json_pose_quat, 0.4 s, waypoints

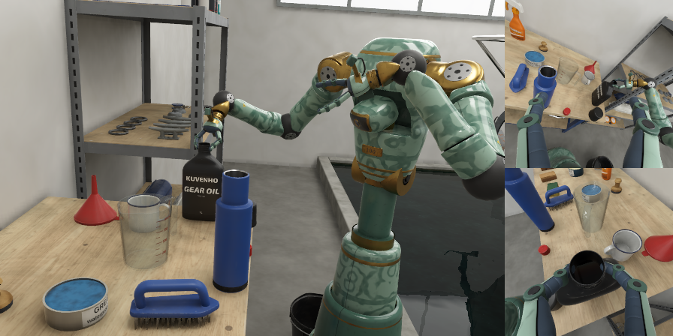R 346 -363 216, 68 36 -64, 47 -88 0, 26, tips 0 -20 96, 0 17 97. L 340 15 409, 48 -78 -41, -66 -62 42, 83, tips 0 49 96, 0 -49 97. Camera 1040 547 520, -67 -68 -30, -73 68 6
{"right": {"position": [0.346, -0.363, 0.216], "rotation": [0.102, -0.880, -0.218, -0.409], "gripper": 0.026, "thumb": [0.000, -0.020, 0.096], "index": [0.000, 0.017, 0.097]}, "left": {"position": [0.340, 0.015, 0.409], "rotation": [0.370, 0.809, -0.225, 0.397], "gripper": 0.083, "thumb": [0.000, 0.049, 0.096], "index": [0.000, -0.049, 0.097]}}

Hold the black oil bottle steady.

{"right": {"position": [0.363, -0.338, 0.236], "rotation": [0.096, -0.882, -0.208, -0.412], "gripper": 0.011, "thumb": [0.000, 0.013, 0.075], "index": [0.000, -0.023, 0.062]}, "left": {"position": [0.359, -0.023, 0.372], "rotation": [0.369, 0.780, -0.254, 0.437], "gripper": 0.059, "thumb": [0.000, 0.040, 0.097], "index": [0.000, -0.036, 0.098]}}
